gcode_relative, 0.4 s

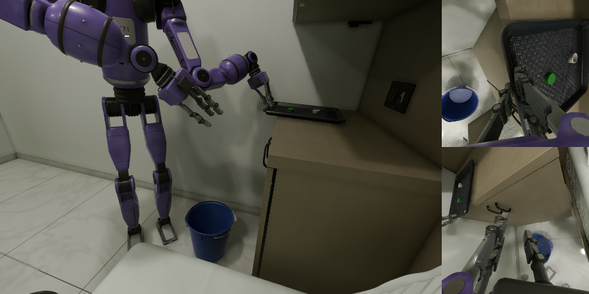R 489 192 425, 11 73 -68, 32 -67 -67, 37. L 251 652 393, 42 33 -85, 66 53 53, 11. Camera 1075 -73 593, -81 43 -40, 46 89 3

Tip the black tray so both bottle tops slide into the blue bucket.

T1 G91 G1 X-9.5 Y31.9 Z-6.2 A3.9 B1.9 C-2.6 S37.5
T2 G91 G1 X9.6 Y12.4 Z3.2 A0.3 B0.0 C-12.9 S0.0
